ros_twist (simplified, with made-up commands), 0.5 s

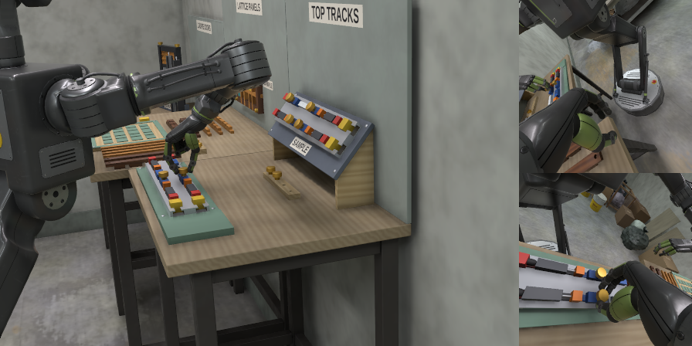R 384 -118 67, 0 0 -100, -49 87 0, 17, tips 15 31 124, 24 64 125, 6 63 125, -10 41 57, -22 41 52. L 403 321 66, 0 0 -100, 66 75 0, 30, tips 15 -24 124, 24 -69 125, 6 -70 125, -10 -40 66, -21 -39 60. Base. Camera -781 -1276 516, 75 59 -28, 60 -80 -6

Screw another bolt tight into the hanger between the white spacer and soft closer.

right_twist: {linear: {x: -0.001, y: 0.000, z: 0.001}, angular: {x: -0.01, y: 0.00, z: -0.06}}
right_gripper: {position: 0.029}
right_thumb: {thumb_x: -0.002, thumb_y: -0.035, thumb_z: 0.007}
right_index: {index_x: 0.002, index_y: 0.024, index_z: 0.005}
right_middle: {middle_x: 0.001, middle_y: 0.022, middle_z: 0.004}
right_ring: {ring_x: 0.000, ring_y: -0.002, ring_z: 0.006}
right_little: {little_x: -0.001, little_y: -0.002, little_z: 0.004}
left_twist: {linear: {x: 0.000, y: -0.001, z: 0.000}, angular: {x: 0.00, y: 0.00, z: 0.00}}
left_gripper: {position: 0.030}
left_thumb: {thumb_x: 0.000, thumb_y: 0.000, thumb_z: 0.000}
left_index: {index_x: 0.000, index_y: 0.000, index_z: 0.000}
left_middle: {middle_x: 0.000, middle_y: 0.000, middle_z: 0.000}
left_ring: {ring_x: 0.000, ring_y: 0.000, ring_z: 0.000}
left_little: {little_x: 0.000, little_y: 0.000, little_z: 0.000}
cmd_vel: {linear: {x: 0.000, y: 0.000}, angular: {z: 0.000}}
